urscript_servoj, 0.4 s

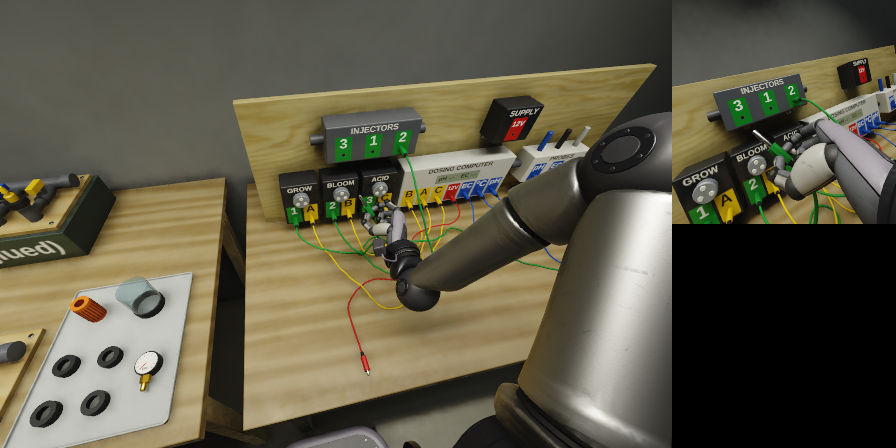R joints 140 31 3 137 -14 79 44, 510 -166 190, 79 54 -29, 61 -76 24, 0, tips 16 32 90, 15 52 91, 5 38 53, -9 36 47. Torso joints 712. Base. Head -12 48. Camera 128 -18 603, 66 -14 -74, -21 -98 0
servoj([2.4457, 0.5419, 0.0531, 2.3957, -0.2380, 1.3729, 0.7654])
rq_move(255)
set_thumb([0.016, 0.032, 0.090])
set_index([0.015, 0.052, 0.091])
set_middle([0.005, 0.038, 0.053])
set_ring([-0.009, 0.036, 0.047])
set_torso([0.712])
set_base([0.000, 0.000, 0.0000])
set_head([-0.2086, 0.8362])

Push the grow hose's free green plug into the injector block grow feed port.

servoj([2.5615, 0.4571, 0.3607, 2.4035, 0.6438, 1.4292, 0.4840])
set_thumb([0.018, 0.054, 0.074])
set_index([0.020, 0.031, 0.075])
set_middle([0.005, 0.037, 0.053])
set_ring([-0.009, 0.036, 0.046])
set_base([0.000, 0.000, -0.0001])
